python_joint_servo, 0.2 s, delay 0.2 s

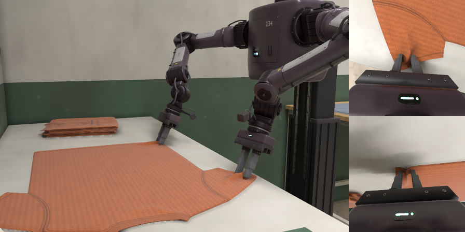R joints 85 56 -120 115 -42 -36 138, 459 -219 17, 43 0 -90, 0 100 0, 24. L joints 75 66 -118 131 -46 -54 150, 351 237 17, 42 9 -90, 21 -98 0, 24. Torso joints 744. Base. Camera 859 1048 341, -34 -93 -16, -94 34 0
right.servo_j([1.488, 0.976, -2.096, 2.013, -0.735, -0.636, 2.403])
right.gripper.move(0.024)
left.servo_j([1.314, 1.160, -2.060, 2.292, -0.794, -0.945, 2.618])
left.gripper.move(0.024)
torso.move(0.744)
base.move(0.000, 0.000, 0.000)

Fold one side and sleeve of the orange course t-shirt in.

right.servo_j([1.480, 0.960, -2.091, 2.007, -0.741, -0.636, 2.417])
right.gripper.move(0.014)
left.servo_j([1.311, 1.158, -2.062, 2.288, -0.792, -0.944, 2.615])
left.gripper.move(0.014)
